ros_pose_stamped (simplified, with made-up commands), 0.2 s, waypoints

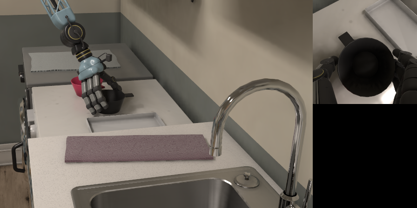R 792 26 42, 42 -36 -83, -65 -76 1, 140, tips 0 -83 176, 30 80 178, 0 80 178, -30 80 178. Camera 468 -1684 730, 27 89 -38, 96 -28 3
pose: {position: {x: 0.7915, y: 0.0263, z: 0.0424}, orientation: {x: 0.898, y: -0.328, z: 0.273, w: 0.103}}
gripper: {position: 0.1399}
thumb: {thumb_x: 0.0000, thumb_y: -0.0829, thumb_z: 0.1755}
index: {index_x: 0.0303, index_y: 0.0804, index_z: 0.1780}
middle: {middle_x: 0.0000, middle_y: 0.0803, middle_z: 0.1782}
ring: {ring_x: -0.0303, ring_y: 0.0801, ring_z: 0.1785}

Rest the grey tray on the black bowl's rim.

pose: {position: {x: 0.7871, y: 0.0267, z: 0.0578}, orientation: {x: 0.898, y: -0.328, z: 0.273, w: 0.103}}
gripper: {position: 0.1523}
thumb: {thumb_x: 0.0000, thumb_y: -0.0897, thumb_z: 0.1755}
index: {index_x: 0.0303, index_y: 0.0878, index_z: 0.1779}
middle: {middle_x: 0.0000, middle_y: 0.0876, middle_z: 0.1782}
ring: {ring_x: -0.0303, ring_y: 0.0875, ring_z: 0.1785}
